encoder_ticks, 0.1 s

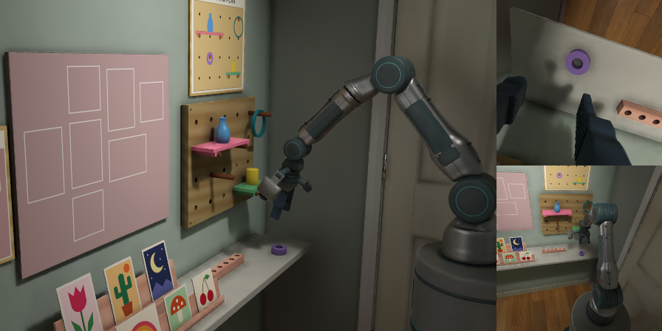R joints -11 32 103 -4 27 -1, 639 104 141, 30 2 -95, -25 97 -6, 65. Torso joints 131. Base. Camera -457 1544 665, 63 -75 -19, -76 -65 2
1929,2415,3223,1998,2357,2041,65,131,0,0,2048

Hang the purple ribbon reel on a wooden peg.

1927,2486,3142,2026,2473,2024,65,131,0,0,2048
